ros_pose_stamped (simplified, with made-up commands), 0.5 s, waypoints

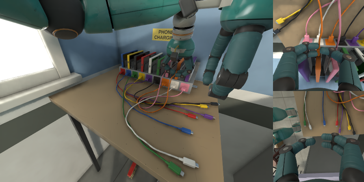R 378 -3 163, 1 1 -100, 100 -6 1, 14, tips 0 -16 129, 12 15 130, -12 15 130. L 609 85 86, 26 -2 -97, 9 100 0, 1, tips 0 11 129, 12 -7 130, -12 -9 131. Base. Head 29 32. Camera 186 43 252, 74 40 -53, 48 -88 0
right_pose: {position: {x: 0.3781, y: -0.0028, z: 0.1626}, orientation: {x: 0.730, y: 0.684, z: 0.005, w: 0.000}}
right_gripper: {position: 0.0137}
right_thumb: {thumb_x: 0.0000, thumb_y: -0.0159, thumb_z: 0.1295}
right_index: {index_x: 0.0115, index_y: 0.0149, index_z: 0.1304}
right_middle: {middle_x: -0.0115, middle_y: 0.0148, middle_z: 0.1304}
left_pose: {position: {x: 0.6086, y: 0.0845, z: 0.0861}, orientation: {x: 0.047, y: 0.990, z: -0.006, w: 0.132}}
left_gripper: {position: 0.0013}
left_thumb: {thumb_x: 0.0000, thumb_y: 0.0106, thumb_z: 0.1294}
left_index: {index_x: 0.0115, index_y: -0.0069, index_z: 0.1298}
left_middle: {middle_x: -0.0115, middle_y: -0.0086, middle_z: 0.1307}
base: {forward: 0.0000, left: 0.0000, turn_left: 0.000}
head: {pan: 0.498, tilt: 0.562}

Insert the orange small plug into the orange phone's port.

right_thumb: {thumb_x: 0.0000, thumb_y: -0.0166, thumb_z: 0.1291}
right_index: {index_x: 0.0115, index_y: 0.0153, index_z: 0.1301}
right_middle: {middle_x: -0.0115, middle_y: 0.0151, middle_z: 0.1301}
left_pose: {position: {x: 0.6156, y: 0.0844, z: 0.0861}, orientation: {x: 0.045, y: 0.989, z: -0.008, w: 0.141}}
left_gripper: {position: 0.0000}
left_thumb: {thumb_x: 0.0000, thumb_y: -0.0093, thumb_z: 0.1133}
left_index: {index_x: 0.0115, index_y: 0.0088, index_z: 0.1197}
left_middle: {middle_x: -0.0115, middle_y: 0.0094, middle_z: 0.1186}
base: {forward: 0.0002, left: 0.0000, turn_left: 0.000}
